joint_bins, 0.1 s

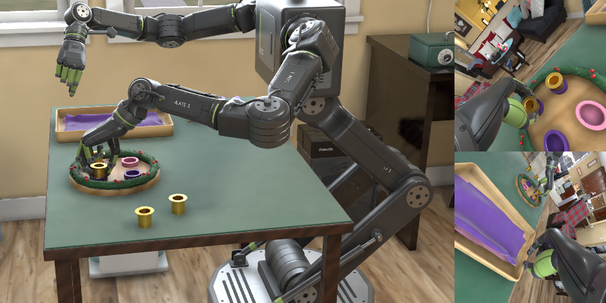R joints 70 29 -48 59 88 -82 -75, 622 -177 100, 24 1 -97, -1 100 0, 5, tips 15 32 124, 16 61 125, 6 44 74, -10 40 66, -22 39 60. L joints 59 54 -61 100 49 -61 33, 567 266 40, 7 3 -100, -98 19 -6, 21, tips 15 -28 124, 24 -64 126, 6 -64 125, -10 -43 56, -22 -42 51. Torso joints 306. Base. Camera 594 1853 720, -19 -91 -38, -98 20 1

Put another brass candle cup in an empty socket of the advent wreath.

128 128 128 128 128 128 128 14 128 128 128 128 128 128 128 128 128 128 128 128 128 128 128 129 127 129 123 136 129 123 15 128 127 128 127 130 128 128 128 128 128 128 128 128 128 128 128 128 128 128
